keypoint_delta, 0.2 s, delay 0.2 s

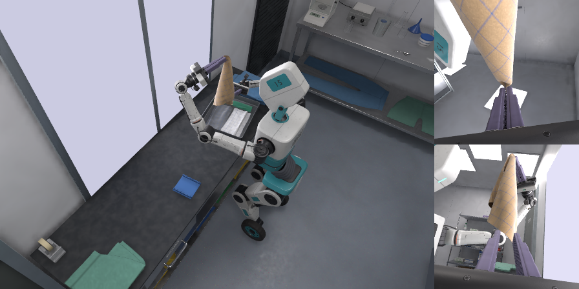R 164 1295 1458, -42 -40 -81, -89 0 46, 27. L 83 931 1303, 82 -41 40, -44 0 90, 2. Base. Camera 1639, 4 78 62, 100 -6 0

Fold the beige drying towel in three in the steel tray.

R492503491509481508508481505 L512479508517501466508501472 B500500500
